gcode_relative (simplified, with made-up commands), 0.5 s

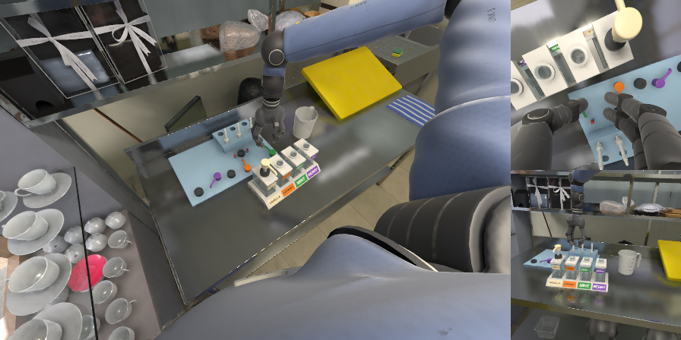R 657 -323 206, 0 3 -100, 22 97 3, 26, tips 0 -25 176, 15 23 178, -15 24 178. Head -24 53. Camera 124 -37 807, 55 -24 -80, -40 -92 0

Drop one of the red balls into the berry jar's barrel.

G91 G1 X19.6 Y5.2 Z-11.3 A-0.3 B-0.5 C20.7 S25.7
